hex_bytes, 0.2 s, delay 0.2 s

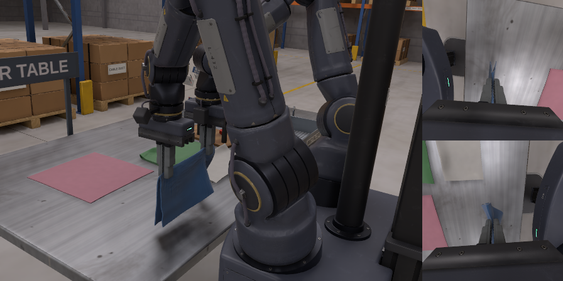R 7 347 929, 1 100 1, 86 0 -51, 5. L -80 347 780, 0 100 -1, -86 1 51, 4. Base. Camera 491, 2 33 94, 100 -5 0

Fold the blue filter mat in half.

8137FB8017F88A57FFFA8800800800800800800FFF800800800
